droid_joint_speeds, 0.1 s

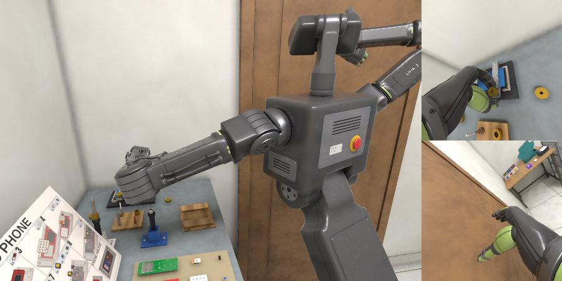R joints 34 144 30 141 -81 115 15, 215 -383 585, 82 -55 -14, -57 -80 -20, 96, tips 15 -12 123, 21 106 124, 4 106 125, -13 107 122, -28 104 102. L joints 31 71 -42 96 58 -48 24, 496 433 60, 0 1 -100, -100 0 0, 31, tips 15 -24 124, 23 -70 125, 6 -70 125, -10 -40 63, -22 -40 56. Torso joints 433. Base. Camera -447 625 578, 83 -46 -32, -49 -87 -2

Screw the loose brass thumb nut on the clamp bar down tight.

[0.00, 0.00, 0.00, 0.01, 0.00, 0.00, 0.01, 0.00, 0.000, 0.000, 0.000, 0.000, 0.000, 0.000, 0.000, 0.000, 0.000, 0.000, 0.000, 0.000, 0.000, 0.000, 0.000, -0.08, -0.52, 0.30, 0.25, -1.32, -1.38, 2.04, 0.67, 0.000, 0.000, 0.000, 0.000, 0.000, 0.000, 0.000, 0.000, 0.000, 0.000, 0.000, 0.000, 0.000, 0.000, 0.000, 0.003, 0.000, 0.000, 0.00]
